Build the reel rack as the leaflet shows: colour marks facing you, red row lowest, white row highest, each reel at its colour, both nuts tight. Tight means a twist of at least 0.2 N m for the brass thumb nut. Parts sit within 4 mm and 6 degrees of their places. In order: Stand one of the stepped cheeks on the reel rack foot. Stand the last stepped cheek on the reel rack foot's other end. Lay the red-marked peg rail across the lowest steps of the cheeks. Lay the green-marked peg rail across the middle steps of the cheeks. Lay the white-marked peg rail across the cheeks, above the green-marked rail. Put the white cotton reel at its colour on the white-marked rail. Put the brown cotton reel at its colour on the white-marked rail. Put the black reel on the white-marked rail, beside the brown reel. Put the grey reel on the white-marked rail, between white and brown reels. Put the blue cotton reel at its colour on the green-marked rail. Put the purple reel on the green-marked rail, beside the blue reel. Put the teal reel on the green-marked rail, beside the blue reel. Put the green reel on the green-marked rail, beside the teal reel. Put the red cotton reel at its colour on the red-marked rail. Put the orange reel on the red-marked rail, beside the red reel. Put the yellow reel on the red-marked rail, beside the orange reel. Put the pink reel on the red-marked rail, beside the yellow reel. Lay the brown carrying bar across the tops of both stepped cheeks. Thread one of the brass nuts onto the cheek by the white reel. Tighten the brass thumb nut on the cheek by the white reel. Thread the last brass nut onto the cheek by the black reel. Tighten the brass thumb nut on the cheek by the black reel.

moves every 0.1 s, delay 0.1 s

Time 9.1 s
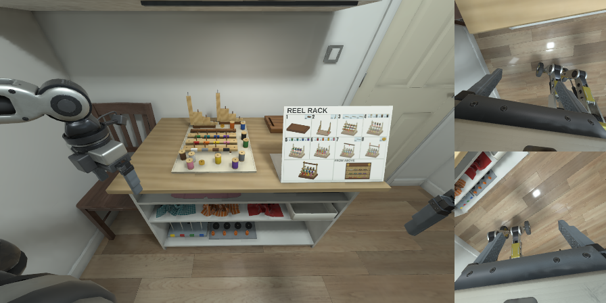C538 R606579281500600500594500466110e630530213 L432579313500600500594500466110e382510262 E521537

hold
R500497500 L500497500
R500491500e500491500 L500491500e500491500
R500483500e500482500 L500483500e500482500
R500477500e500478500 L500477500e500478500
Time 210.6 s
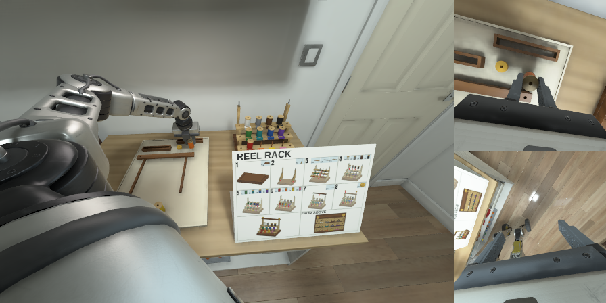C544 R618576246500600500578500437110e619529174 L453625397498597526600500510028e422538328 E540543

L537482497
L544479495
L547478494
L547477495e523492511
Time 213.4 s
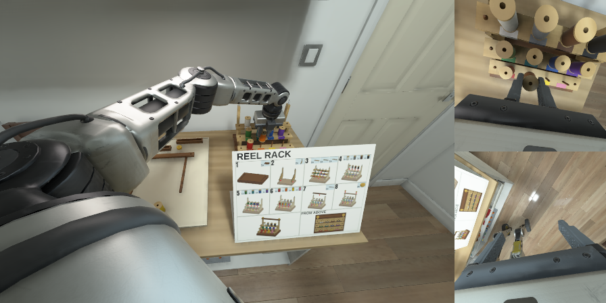C544 R618576246500600500578500437110e619529174 L540607388498597526600500510028e483536336 E540543

L499509500
L499511501
L501511501
L501515500
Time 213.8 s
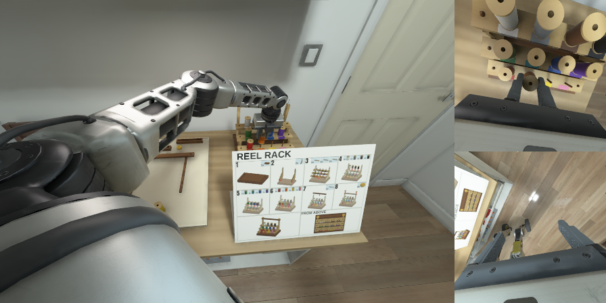C544 R618576246500600500578500437110e619529174 L540610389498597526600500510028e483538336 E540543

L500519499
L499516500
L500511500
L501505500
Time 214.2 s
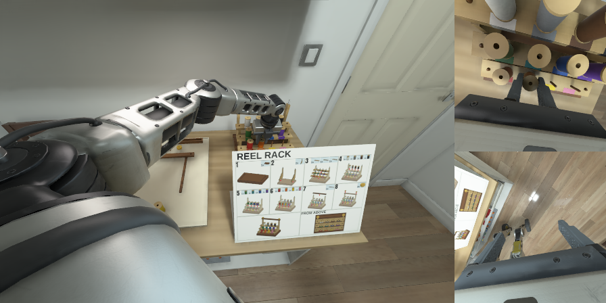C544 R618576246500600500578500437110e619529174 L540617389498597526600500510028e485542335 E540543

hold
L500502500500501500500
hold
hold
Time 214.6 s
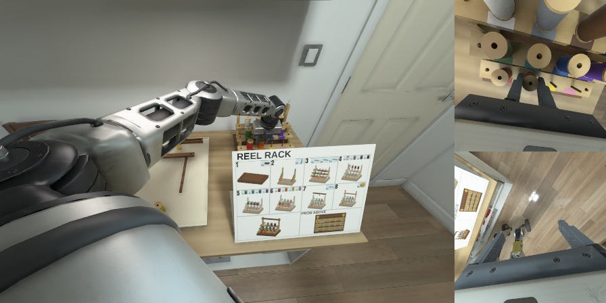C544 R618576246500600500578500437110e619529174 L540618389498597526600500509028e485543335 E540543

L500502500500500500512
hold
L500501500
hold
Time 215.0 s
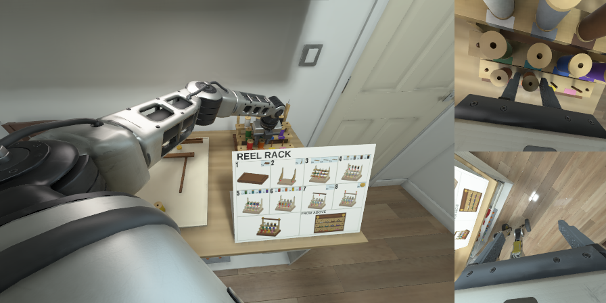C544 R618576246500600500578500437110e619529174 L540618389498597526600500509040e485543334 E540543

L500497500
L500487500
L499477500
L495477497500502500500
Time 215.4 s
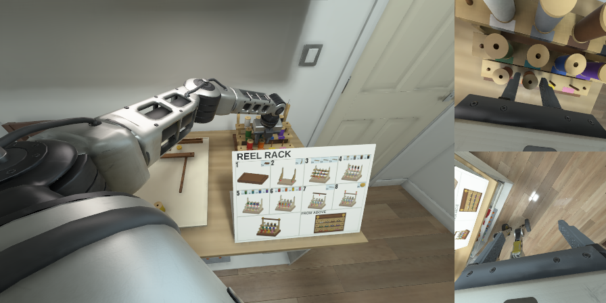C544 R618576246500600500578500437110e619529174 L540615389498597526600500509040e484542335 E540543

L489484492500505500506e478483508
L480493487501510500500
L473500482501514500500
L468503477501517500500
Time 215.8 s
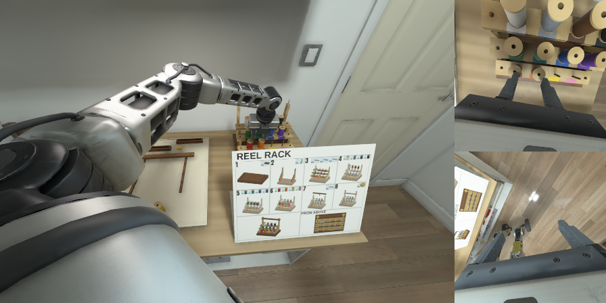C544 R618576246500600500578500437110e619529174 L533609384501596527600500498046e474535338 E540543

L466503474501518500500
L465503473501519500500
L464503473501519500500e452495494
L465503474501519499500
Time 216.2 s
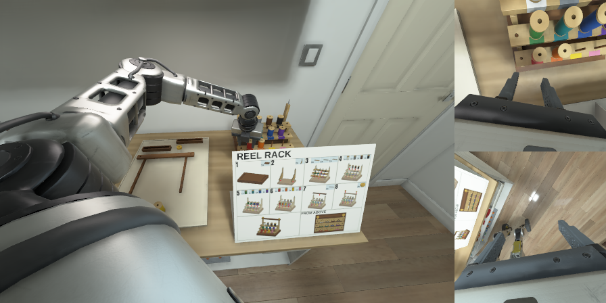C544 R618576246500600500578500437110e619529174 L517610371510595528594500467046e446532338 E540543

L465503474501519499500
L465504473501519500500
L465504473501519499500
L465503474501519499500
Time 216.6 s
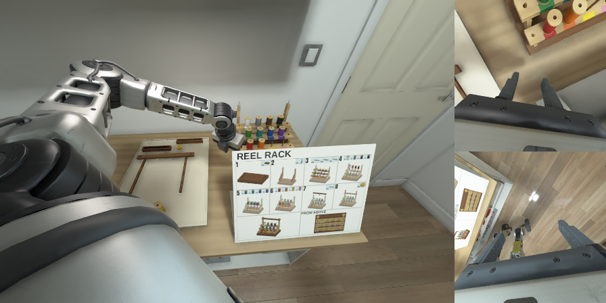C544 R618576246500600500578500437110e619529174 L504611361518595527583500444046e431532333 E540543

L464503473501518499500
L465504473501518499500
L465504473501519499500
L464503473501519499500
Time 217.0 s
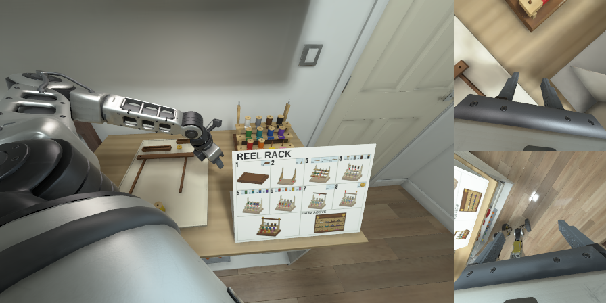C544 R618576246500600500578500437110e619529174 L486613347528594521561500421046e406535316 E540543

L464503473501519499500
L465503473501519498500e468503452
L465503473500519498500e472504450
L465503472500519499500e478500452
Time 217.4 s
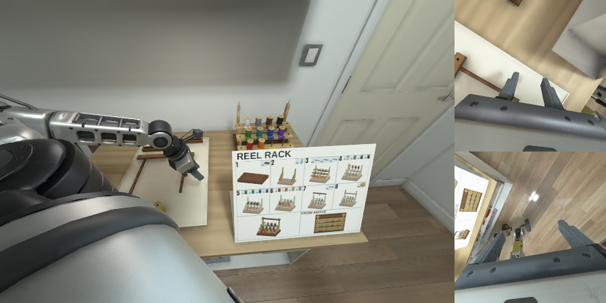C544 R618576246500600500578500437110e619529174 L473614337535593515540500408046e395536300 E540543

L464503472500519499500e483495454
L464503472500520499500e487493456
L464503473501520498500
L465504473500519498500
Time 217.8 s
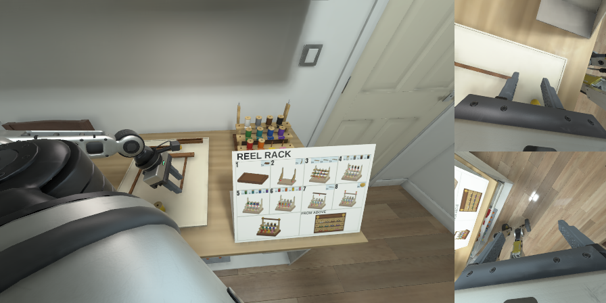C544 R618576246500600500578500437110e619529174 L455615322540591503508500400046e387534275 E540543

L466504474500518499500
L471505478500516499500e498496473
L477507483500512499500e500501482
L488509491500507499500
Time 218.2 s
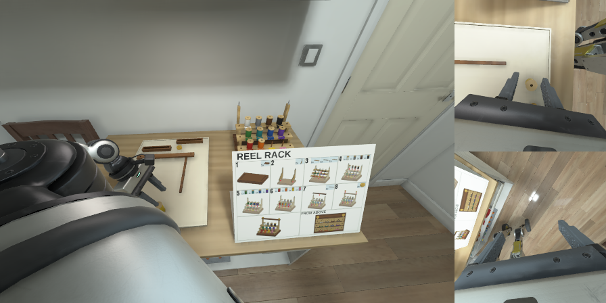C544 R618576246500600500578500437110e619529174 L443618313542591494486500401046e386532263 E540543

L496510497
L500507500
L500502500500500501500
hold
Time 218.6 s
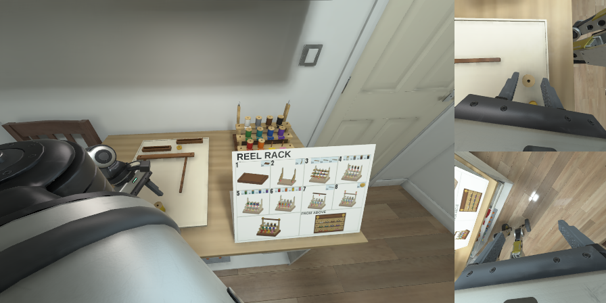C544 R618576246500600500578500437110e619529174 L442620312542591493484500401046e386532263 E540543

hold
hold
L499509500
L499518500
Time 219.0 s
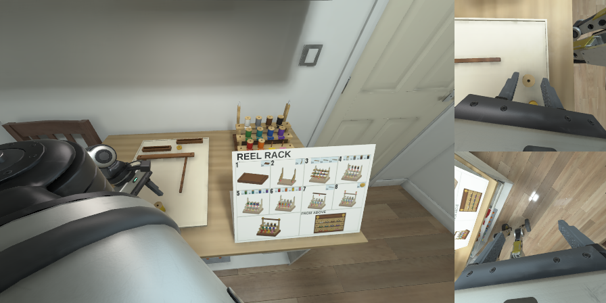C544 R618576246500600500578500437110e619529174 L442621312542591493484500401046e386532264 E540543

L499521501
L500519501
L500514500e501509506
L500508500
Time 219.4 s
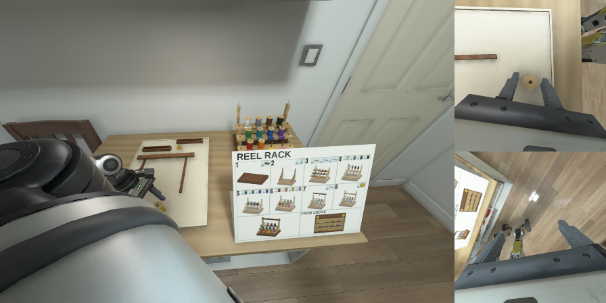C544 R618576246500600500578500437110e619529174 L441629312542591493483500401046e386535268 E540543

L500504499
L500501500
hold
L500500500500500500460
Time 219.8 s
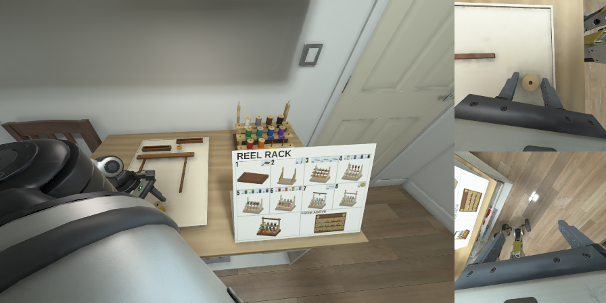C544 R618576246500600500578500437110e619528174 L441630312542591493484500401046e386536269 E540543

L500500500500501500460
L500500500500501500460
L500500500500500500490
L500500500500500500490
L500500500500500500490
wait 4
L500487500
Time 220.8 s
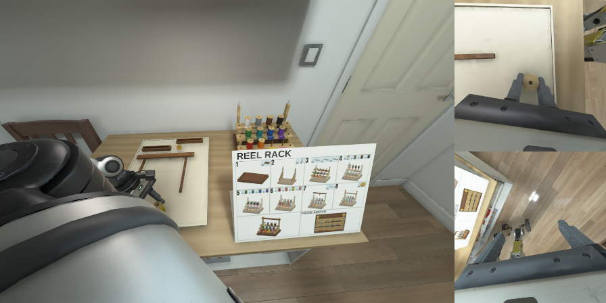C544 R618576246500600500578500437110e619529174 L441630312542591493483500401028e386536269 E540543

L502474501500499500500
L512473507500495500500
L523478515500491500500
L533484522500488500500e501503522
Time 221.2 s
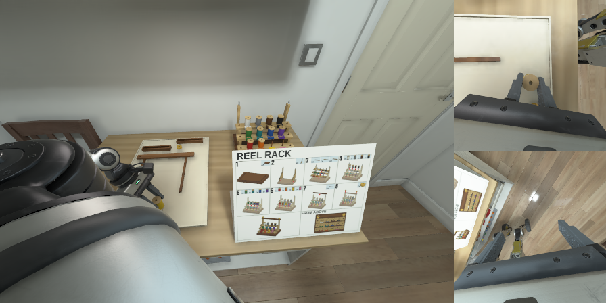C544 R618576246500600500578500437110e619529174 L445621314542591495488500401028e386532269 E540543

Re500496500 L539490526500485500500e503508532
L543491529500483499500e508509540
L544491530500482499500e512507545
L545491530500482500500e515507547
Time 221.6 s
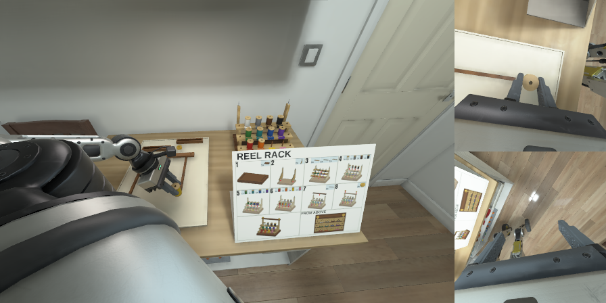C544 R618576246500600500578500437110e619528174 L459617324542591503508500400028e388535280 E540543

L545491530500482500500e520505549
L544491529500482500500e525501550
L544491530500482499500
L544491530500482499500
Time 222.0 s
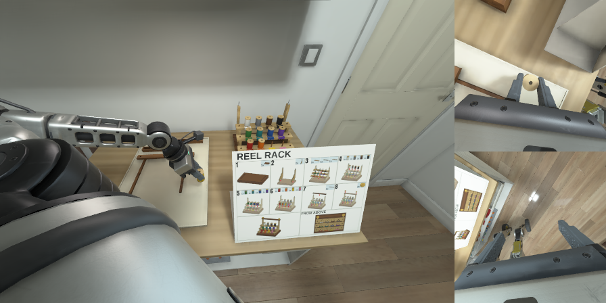C544 R618576246500600500578500437110e619528174 L481612339539591515536500407028e400536307 E540543

L544491530500482500500
L543491529500482500500
L544491529500482500500e547490536
L543492529500482500500e550489532
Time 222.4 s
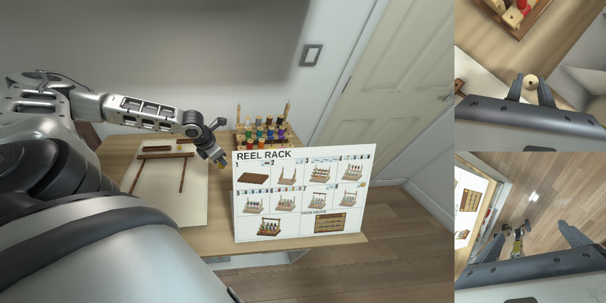C544 R618576246500600500578500437110e619528174 L498609351534591524557500418028e413534322 E540543

L543491530500482499500e552491527
L543491530500482499500e550494521
L543491529500483500500e553495517
L543490529501483500500e555497513
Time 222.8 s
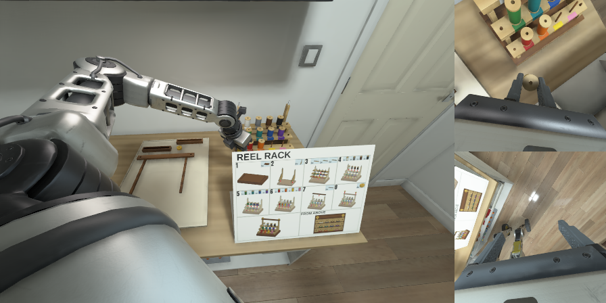C544 R618577246500600500578500437110e619528174 L517606365527591532577499436028e436531335 E540543

L544490529501482500500e555497508
L543492529500482500500e557501504
L542492529500483500500e558502499
L541493528501483500500
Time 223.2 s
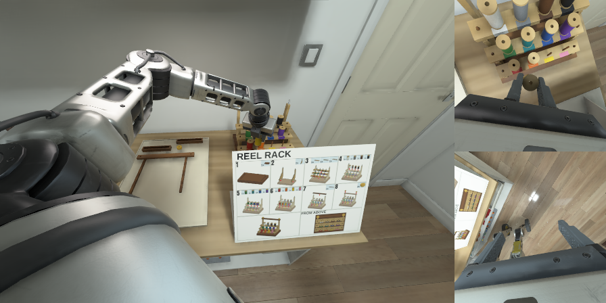C544 R618576246500600500578500437110e619528174 L536602378517591538591500459028e460530339 E540543

L538496526501484500500
L528507518500489499500
L516518511501494499500
L507518506501497500500
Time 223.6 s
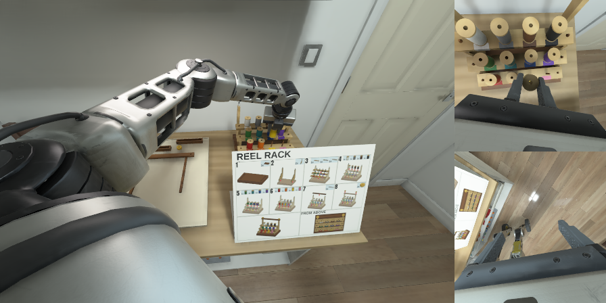C544 R618576246500600500578500437110e618528174 L552601389508591541598500481028e484534336 E540543

L501513503
L499507501
hold
hold
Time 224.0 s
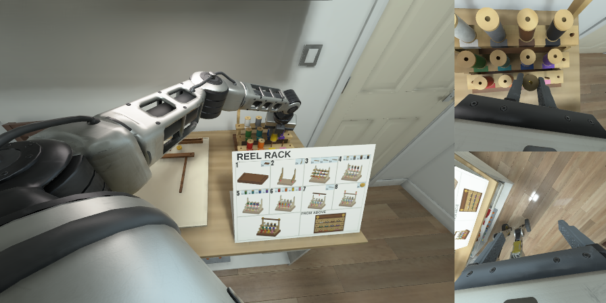C544 R618576246500600500578500437110e619528174 L554607390507591542599500483028e489538334 E540543

L500500500
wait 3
L500501501
L500503501
L500506501
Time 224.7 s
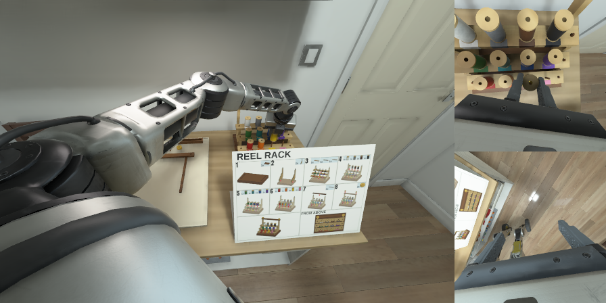C544 R618576246500600500578500437110e619528174 L553607391507591542599500483028e489538334 E540543

L500507500
L500508500
L500510500
L500515500
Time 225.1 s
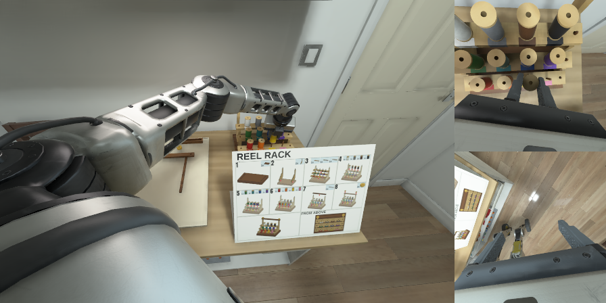C544 R618576246500600500578500437110e619528174 L553610391507591541599500483028e489540333 E540543

L500519500
L500516500
L500511500
hold
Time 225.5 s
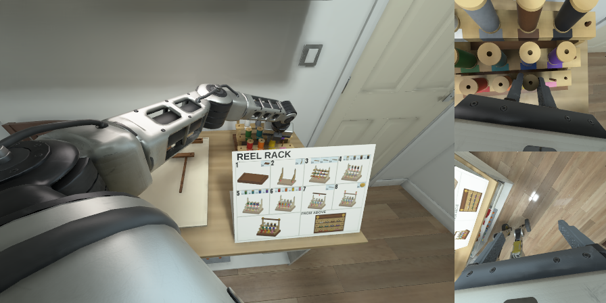C544 R618576246500600500578500437110e619528174 L553617390507591541599500483028e491544332 E540543

L500502500
hold
hold
L500502500500500500512
hold
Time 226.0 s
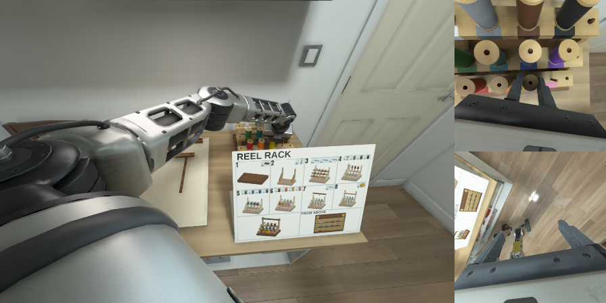C544 R618576246500600500578500437110e619528174 L554618391507591542599500483030e492545332 E540543

hold
hold
L500492500
L500479500e496484505
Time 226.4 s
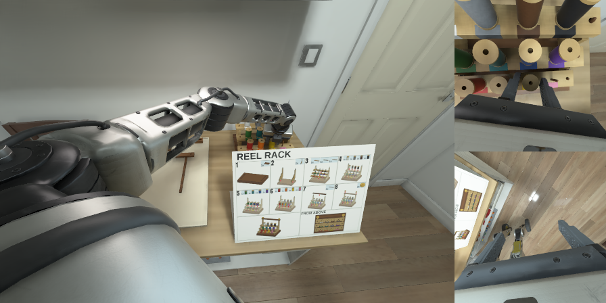C544 R618576246500600500578500437110e619528174 L554618390507591542599500483040e492545332 E540543

L497469498500501500500
L491468494500504500500
L482476491500507500505
L473489486501511500500
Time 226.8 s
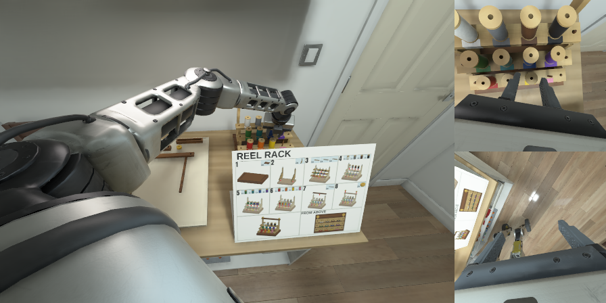C544 R618576246500600500578500437110e618528174 L551605389509590542598500479040e486536335 E540543

L465499480501515500500
L460504476501517500500e442491507
L457505474501519499500e440494502
L457505473501519499500e441497497
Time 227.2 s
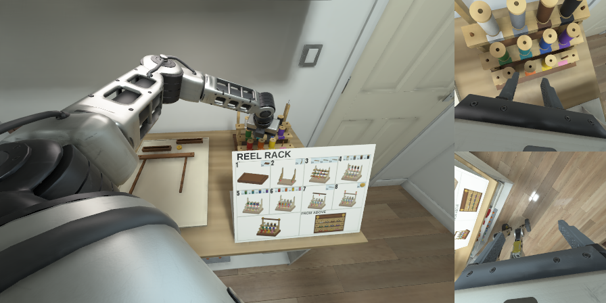C544 R618577246500600500578500437110e619528174 L533605378521589540589500454045e456531339 E540543

L456506472500519500500e443501492
L457504473501519499500e444502487
L456505473501519499500e444502481
L456505473500519499500
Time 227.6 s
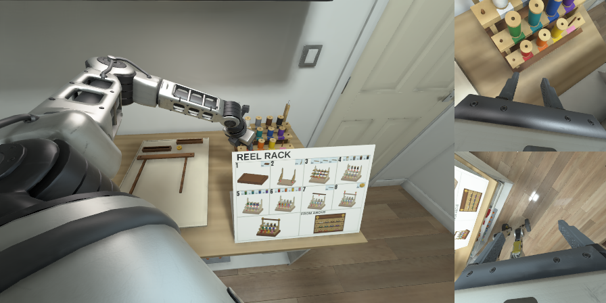C544 R618577246500600500578500437110e619528174 L517607367531588535575500434045e437531335 E540543

L457505473500519499500
L456504473501519499500
L456505472501519499500
L456505472500519499500
